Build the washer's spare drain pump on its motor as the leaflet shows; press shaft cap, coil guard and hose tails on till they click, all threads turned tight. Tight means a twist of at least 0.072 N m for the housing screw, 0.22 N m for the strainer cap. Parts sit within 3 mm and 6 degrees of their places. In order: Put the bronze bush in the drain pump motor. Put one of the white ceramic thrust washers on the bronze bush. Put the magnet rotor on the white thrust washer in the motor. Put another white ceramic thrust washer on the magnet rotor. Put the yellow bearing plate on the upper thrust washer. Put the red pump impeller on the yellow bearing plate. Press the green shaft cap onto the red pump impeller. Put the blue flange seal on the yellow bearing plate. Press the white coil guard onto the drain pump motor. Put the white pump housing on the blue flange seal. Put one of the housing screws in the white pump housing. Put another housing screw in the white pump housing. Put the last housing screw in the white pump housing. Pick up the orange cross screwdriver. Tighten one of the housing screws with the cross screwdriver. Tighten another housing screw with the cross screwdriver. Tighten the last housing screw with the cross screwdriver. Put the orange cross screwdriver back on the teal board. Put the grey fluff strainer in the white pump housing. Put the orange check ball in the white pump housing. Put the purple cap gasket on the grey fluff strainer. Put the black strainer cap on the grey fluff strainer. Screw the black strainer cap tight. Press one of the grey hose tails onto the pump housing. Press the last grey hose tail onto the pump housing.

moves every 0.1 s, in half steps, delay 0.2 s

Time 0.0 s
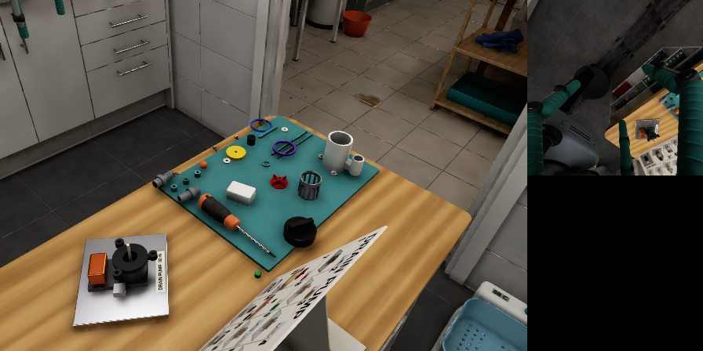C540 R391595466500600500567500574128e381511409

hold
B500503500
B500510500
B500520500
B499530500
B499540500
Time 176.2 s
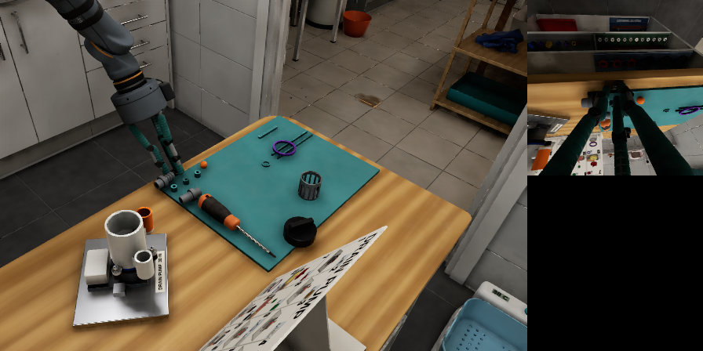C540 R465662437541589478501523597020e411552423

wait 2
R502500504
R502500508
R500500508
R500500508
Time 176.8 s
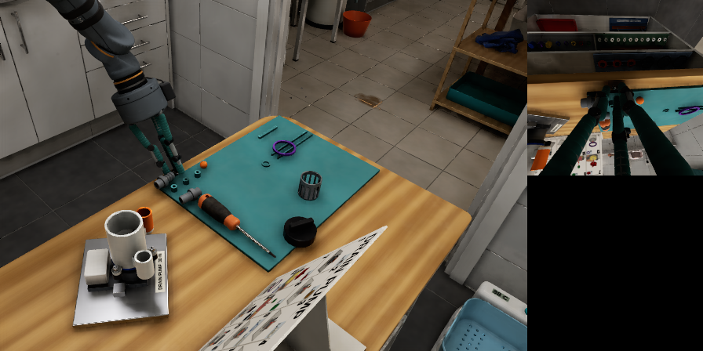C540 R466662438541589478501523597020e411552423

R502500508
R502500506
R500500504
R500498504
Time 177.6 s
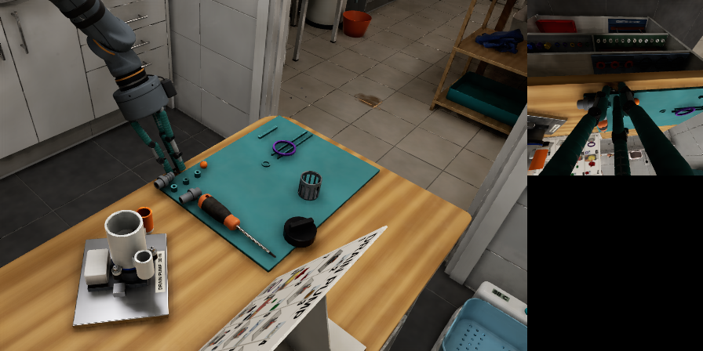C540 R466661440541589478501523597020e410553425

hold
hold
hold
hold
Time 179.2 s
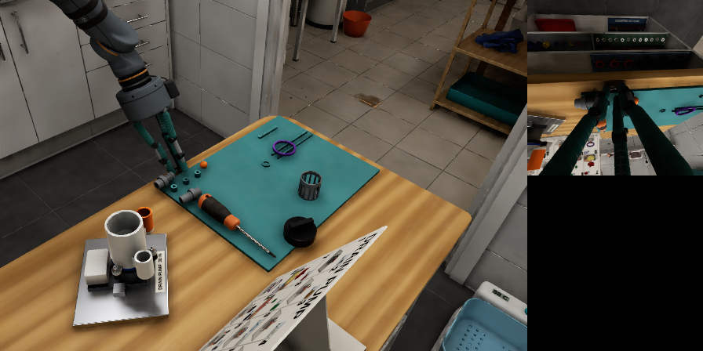C540 R467661440541589478501523597020e411553425

hold
R500500502
hold
hold
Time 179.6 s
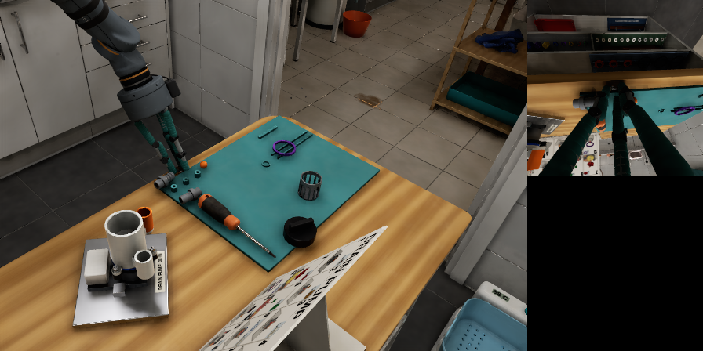C540 R468661440541589478501523597020e411554425

hold
hold
hold
R500500498
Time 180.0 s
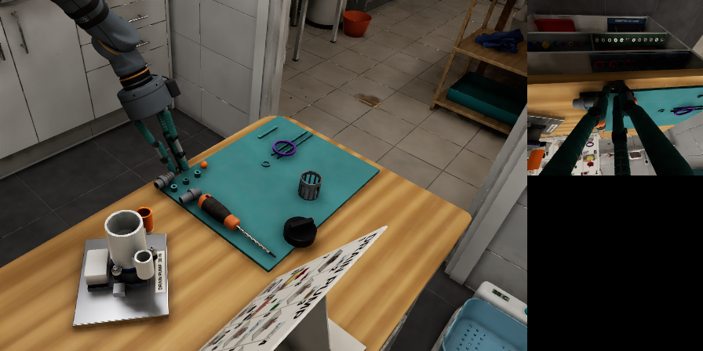C540 R468661440541589478501523597020e411554425

R500500496
R498502494
R498502494498498500496
hold
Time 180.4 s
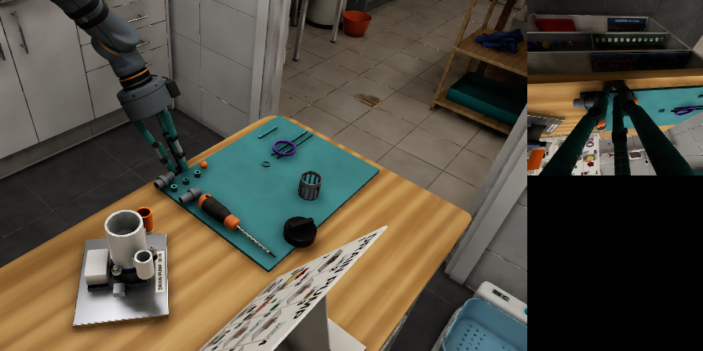C540 R468662440541589478501523597020e411554425

hold
hold
R500500500500500500496
hold
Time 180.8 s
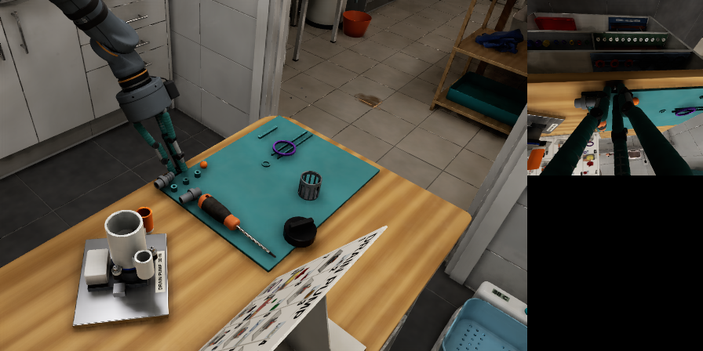C540 R467662439541588478500524597016e411553425

hold
hold
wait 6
R502500500500500500497
hold
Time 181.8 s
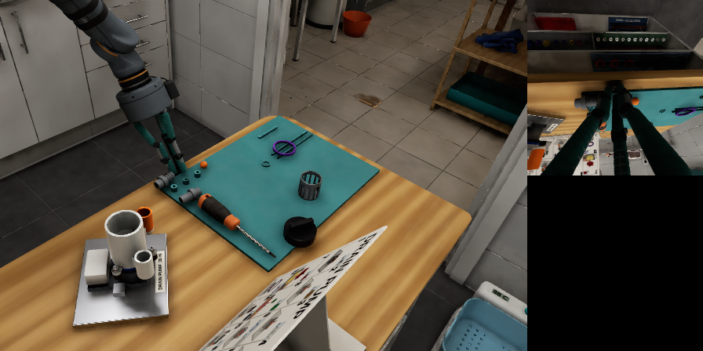C540 R467662439541588478500524597012e411554425

hold
hold
hold
hold
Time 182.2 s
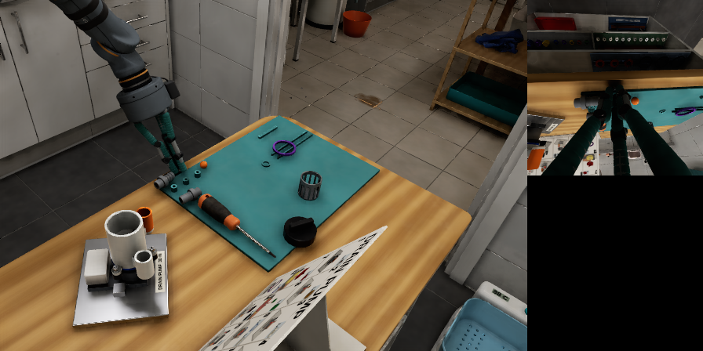C540 R468662439541588478500524597008e411554425

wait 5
R500496500500502500519
R500490500
R500486500
R500488500
R500492500
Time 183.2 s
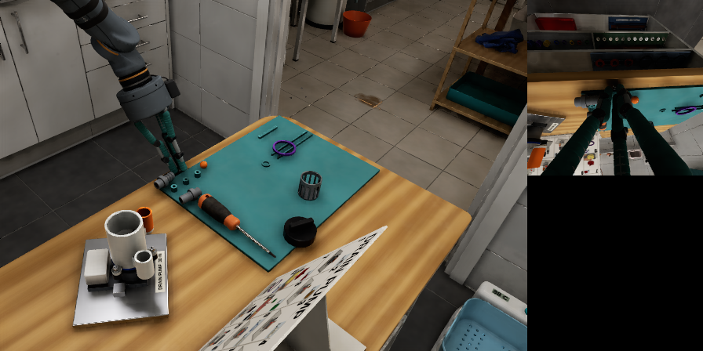C540 R468661439541588478501524597014e411553425

hold
hold
hold
hold
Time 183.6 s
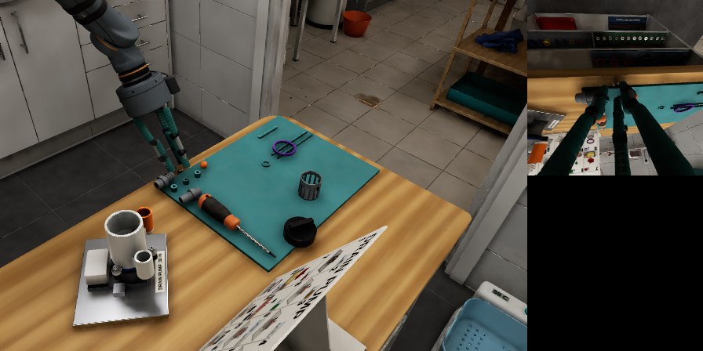C540 R468659439541588478501524597027e411552424

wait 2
R494486504
R488474506500498500500
R488476506500492504500
R492486504498484512500
R498492504498468526500
